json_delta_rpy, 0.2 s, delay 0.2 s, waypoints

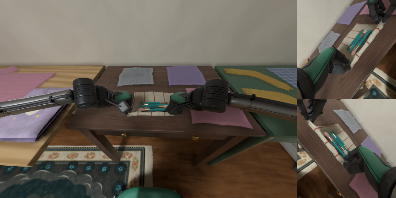R 453 -112 834, 1 0 -100, 94 35 0, 0, tips 17 46 122, 22 58 126, 4 55 125, -12 50 122, -28 53 109. L 457 103 835, 2 -1 -100, -93 38 -2, 0, tips 15 -38 125, 22 -51 126, 4 -49 126, -13 -47 122, -28 -49 109. Base. Head 3 32. Camera 182 -19 1195, 70 6 -71, 5 -100 -3

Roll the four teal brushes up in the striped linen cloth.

{"right": {"position": {"x": -36.1, "y": -0.3, "z": -28.7}, "rotation": {"roll": -0.1, "pitch": 0.2, "yaw": 0.0}, "thumb": {"thumb_x": 1.6, "thumb_y": 17.5, "thumb_z": -8.9}, "index": {"index_x": -2.0, "index_y": -16.2, "index_z": -6.5}, "middle": {"middle_x": 0.4, "middle_y": -6.7, "middle_z": -3.3}, "ring": {"ring_x": 0.0, "ring_y": -0.1, "ring_z": 0.0}, "little": {"little_x": 0.1, "little_y": 0.4, "little_z": 0.0}}, "left": {"position": {"x": -36.5, "y": 0.2, "z": -28.2}, "rotation": {"roll": 0.1, "pitch": 0.2, "yaw": 0.3}, "thumb": {"thumb_x": 1.4, "thumb_y": -14.2, "thumb_z": -5.5}, "index": {"index_x": -1.9, "index_y": 9.6, "index_z": -3.9}, "middle": {"middle_x": 0.4, "middle_y": 4.9, "middle_z": -2.5}, "ring": {"ring_x": 0.0, "ring_y": 0.1, "ring_z": 0.0}, "little": {"little_x": 0.2, "little_y": -0.3, "little_z": 0.0}}, "base": {"forward": -0.1, "left": 0.1, "turn_left": 0.0}, "head": {"pan": -0.2, "tilt": 0.1}}
